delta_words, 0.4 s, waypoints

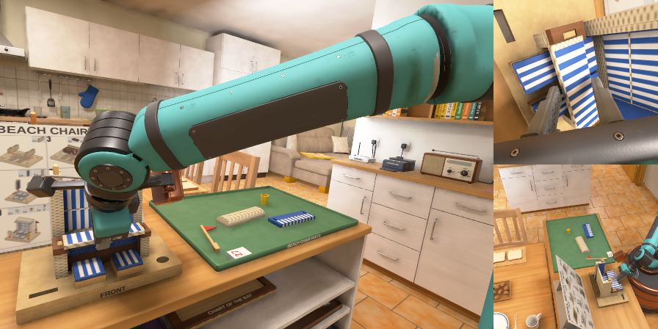R -248 233 454, -39 77 51, -47 -64 61, 40. Base. Camera 1136, 2 18 98, 100 -9 0

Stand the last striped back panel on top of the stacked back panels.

R left 7 down 6 away 10 ccw 1
